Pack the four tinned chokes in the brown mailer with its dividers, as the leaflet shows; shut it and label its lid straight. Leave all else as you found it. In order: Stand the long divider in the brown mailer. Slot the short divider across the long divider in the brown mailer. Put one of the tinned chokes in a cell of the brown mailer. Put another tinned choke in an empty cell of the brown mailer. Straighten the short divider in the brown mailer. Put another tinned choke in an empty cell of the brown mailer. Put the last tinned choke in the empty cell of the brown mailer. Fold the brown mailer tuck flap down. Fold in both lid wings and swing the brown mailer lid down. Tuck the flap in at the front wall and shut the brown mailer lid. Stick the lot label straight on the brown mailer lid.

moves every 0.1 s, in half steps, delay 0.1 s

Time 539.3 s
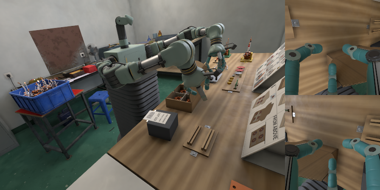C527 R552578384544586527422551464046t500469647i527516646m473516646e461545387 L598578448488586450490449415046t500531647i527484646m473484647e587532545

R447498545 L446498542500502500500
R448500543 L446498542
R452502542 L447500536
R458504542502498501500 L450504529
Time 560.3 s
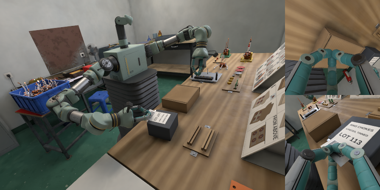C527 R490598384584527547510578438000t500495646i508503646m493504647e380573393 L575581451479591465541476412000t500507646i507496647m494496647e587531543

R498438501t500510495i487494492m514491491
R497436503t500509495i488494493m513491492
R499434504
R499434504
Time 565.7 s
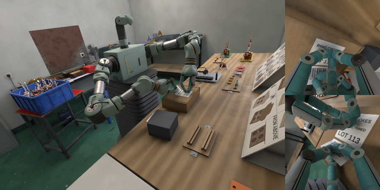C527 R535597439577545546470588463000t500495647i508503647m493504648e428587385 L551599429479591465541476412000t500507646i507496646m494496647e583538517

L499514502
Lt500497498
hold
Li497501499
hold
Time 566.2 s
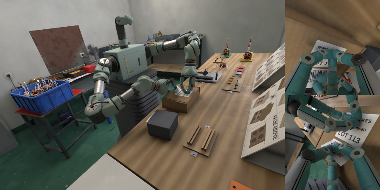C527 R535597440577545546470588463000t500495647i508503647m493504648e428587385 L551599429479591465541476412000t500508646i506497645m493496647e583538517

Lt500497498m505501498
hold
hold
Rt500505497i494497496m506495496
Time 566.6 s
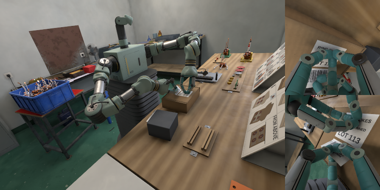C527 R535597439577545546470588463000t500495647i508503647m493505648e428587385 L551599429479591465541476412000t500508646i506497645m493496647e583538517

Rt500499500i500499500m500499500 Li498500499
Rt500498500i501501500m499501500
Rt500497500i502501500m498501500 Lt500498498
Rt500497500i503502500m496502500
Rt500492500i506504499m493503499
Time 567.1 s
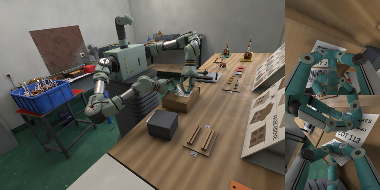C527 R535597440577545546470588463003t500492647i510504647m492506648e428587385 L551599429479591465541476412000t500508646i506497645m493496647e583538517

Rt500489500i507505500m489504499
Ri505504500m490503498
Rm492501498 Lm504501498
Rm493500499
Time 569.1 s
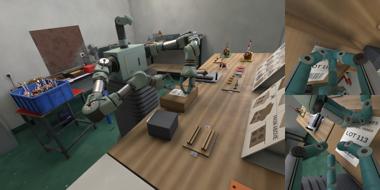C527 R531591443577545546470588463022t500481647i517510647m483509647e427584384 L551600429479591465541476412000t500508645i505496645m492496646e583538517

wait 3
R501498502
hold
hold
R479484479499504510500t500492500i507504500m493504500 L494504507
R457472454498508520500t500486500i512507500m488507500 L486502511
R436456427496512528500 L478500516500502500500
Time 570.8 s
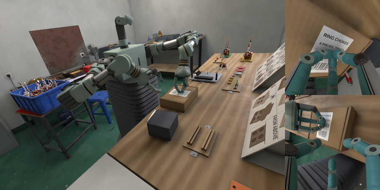C527 R505576413562574528434568468050t500467647i528516647m472516647e405557381 L542600435479591465540475412000t500509645i506498645m493496646e584537519

R470478468496508513500
hold
Lt500498499
R499498502
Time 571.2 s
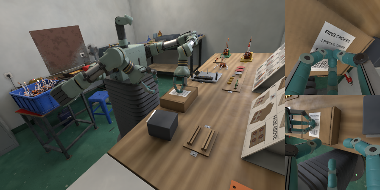C527 R500573407557579523427562470050t500467647i528516647m472516647e403554381 L542600435479591465540475412000t500509645i506497645m493496646e584537519

hold
L498500506
L488502511
L479502521
L469502526
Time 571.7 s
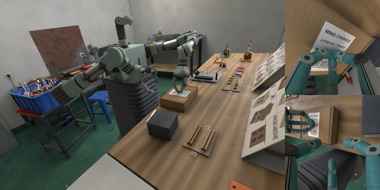C527 R500573407557579523427562470050t500467647i528516647m472516647e403554381 L541600436479591465540475412000t500509645i506497645m493496646e584537520

L466504531
L464504531
L464504531
L464502529
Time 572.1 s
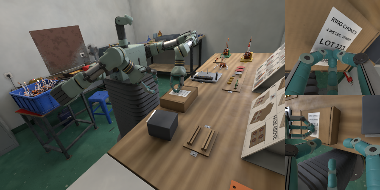C527 R500573407557579523427562470050t500467647i528516647m472516647e403554381 L536600440479591465541475412000t500509645i506497644m493496646e584537521

L467502528
L477502522
L485502514
hold
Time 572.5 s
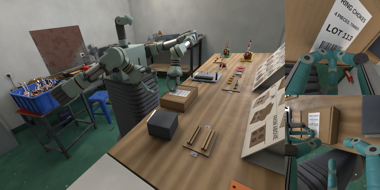C527 R500573407557579523427562470050t500467647i528516647m472516647e403554381 L532600443479591465540475412000t500509645i506497645m493496646e584537521

hold
hold
L498476506t500499499
L503452509t500506500i505495501m497497500e495468509
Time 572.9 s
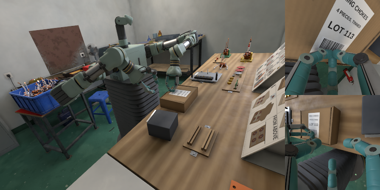C527 R500573407557579523427562470050t500467647i528516647m472516647e403554381 L531600443479591465541476412000t500509645i506497645m493496646e584537521

L522432525t500520501i516489502m485490501
L544426547t500527501i522486501m477485501
L569432571i519488501m479488501
L583438585500500500500t500510500i511494500m488493500
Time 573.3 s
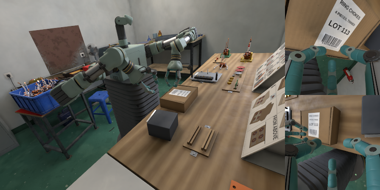C527 R500573407557579523427562470050t500467647i528516647m472516647e403554381 L537590448479591465541476412046t500533646i525484647m475484647e585530529

L593444593t500502500m495498500
L595446595m499500500
L595446595t500499500
L595448595t500499500i500501500
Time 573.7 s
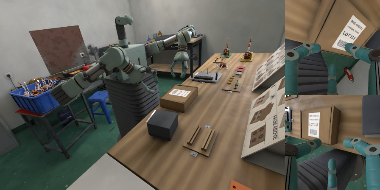C527 R500573407557579523427562470050t500467647i528516647m472516647e403554381 L551582462479591465541476412054t500536646i529482646m470482647e587529550

L590450591t500499500m501501500
L582454583t500499500
L558466559t500499500
Li499500500
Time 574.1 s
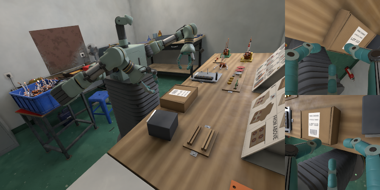C527 R500573407557579523427562470050t500467647i528516647m472516647e403554381 L565574476478591465541475412052t500534646i529483646m471483647e585530565

Lt500499500i499501500
hold
hold
hold
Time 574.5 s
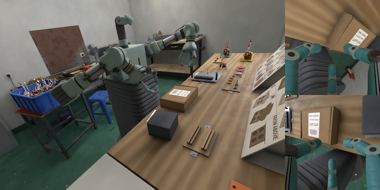C527 R500573407557579523427562470050t500467647i528516647m472516647e403554381 L566574477478591465541476412051t500533646i529484646m471483647e585530567

hold
hold
hold
hold
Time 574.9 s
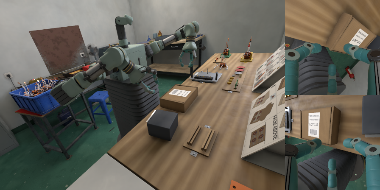C527 R500573407557579523427562470050t500467647i528516647m472516647e403554381 L566574477478591465541476412051t500533646i529484646m471483647e585530567

hold
hold
hold
hold
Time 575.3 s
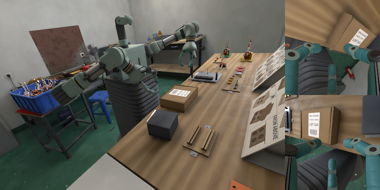C527 R500573407557579523427562470050t500467647i528516647m472516647e403554381 L566574477478591465541476412051t500533646i529484646m471483647e585530567

done
